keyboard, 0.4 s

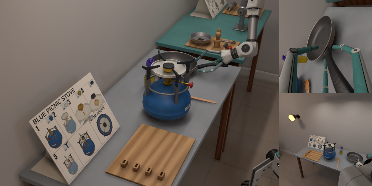R 368 1029 1946, -82 49 28, 47 87 -17, 58, tips 0 -35 200, 31 17 199, -31 18 200. Base. Camera 1089, 1 53 85, 100 -1 0

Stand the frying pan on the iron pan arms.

> f1 x3 thumb 0 3 0 index -2 -1 0 middle 3 -1 0
